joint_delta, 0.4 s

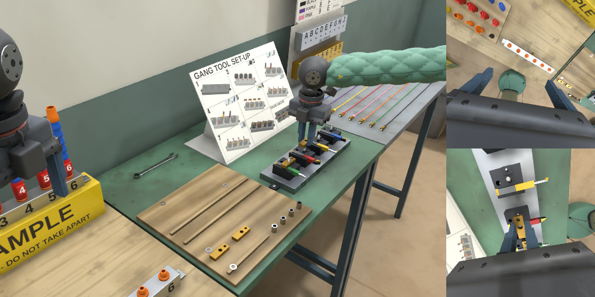R joints 51 102 -59 108 -86 80 116, 523 -749 960, 0 0 -100, -95 30 0, 18. L joints 107 28 -88 98 -74 98 -109, 744 6 1207, 0 0 -100, 0 -100 0, 110. Torso joints 642. Camera 350 268 1559, 33 -78 -53, -92 -40 0

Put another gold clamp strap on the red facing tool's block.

R498500499500496496506496
